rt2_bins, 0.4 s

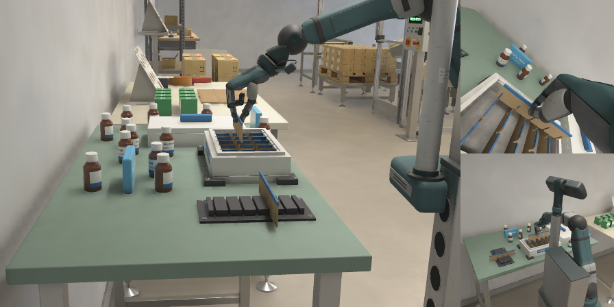R 41 626 137, 1 9 -100, -2 100 9, 0, tips 15 40 124, 16 53 126, 6 45 63. Base. Camera -1285 659 393, 97 -1 -26, -1 -100 2

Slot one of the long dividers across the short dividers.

0 129 131 109 131 126 130 255 128 128 128 128 128 128 128 128 128 128 128 128
